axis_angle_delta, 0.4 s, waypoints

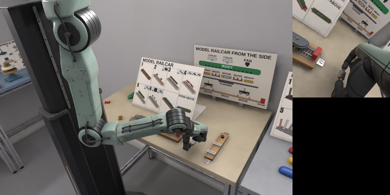R 320 275 26, 0 3 -100, 11 99 3, 20, tips 23 29 129, 23 83 130, 8 53 76, -13 51 68. Base. Camera 684 -371 723, -60 62 -51, 76 64 -12

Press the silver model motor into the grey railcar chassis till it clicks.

position: 10.0 -0.3 2.0; rotation: 0.00 0.00 -1.00 23.4; gripper: 0.5; thumb: 0.0 0.5 -0.2; index: 0.1 -0.6 -0.2; middle: 0.0 0.0 0.0; ring: 0.0 0.0 0.0
base: 0.0 0.0 0.0
